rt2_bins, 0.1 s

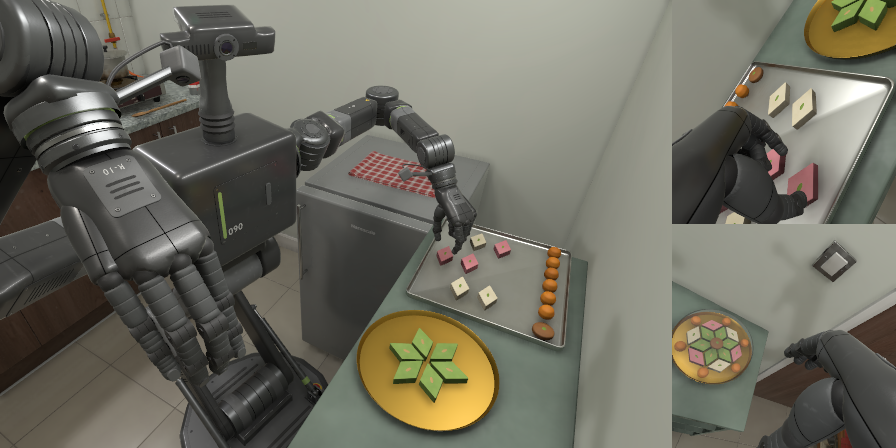R 422 -320 399, 0 0 -100, 100 0 0, 96, tips 15 -12 123, 21 106 124, 4 106 125, -13 107 122, -28 104 102. L 369 355 63, 0 0 -100, -95 33 0, 27, tips 15 -18 124, 15 -76 125, 6 -43 74, -10 -40 66, -21 -39 59. Base. Camera 669 -420 655, -53 63 -57, 76 66 2

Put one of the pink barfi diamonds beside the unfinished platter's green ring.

0 128 128 128 128 128 128 0 128 128 128 128 128 128 128 128 128 128 128 128 128 128 128 127 129 128 128 128 128 183 128 128 128 128 128 128 128 128 128 128 128 128 128 128 128 128 128 128
